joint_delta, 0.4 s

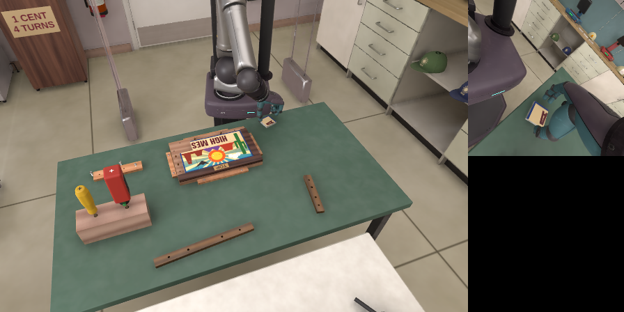R joints 18 1 31 129 36 69 -131, 251 146 888, 0 0 -100, -57 82 0, 58, tips 15 10 124, 24 84 126, 6 84 125, -10 40 66, -22 40 59. Torso joints 557. Base. Camera 1212 -4 1675, -69 1 -73, 2 100 0

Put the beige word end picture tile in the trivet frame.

R492543502515492447483499t499499500m500500500r500500500l500500500
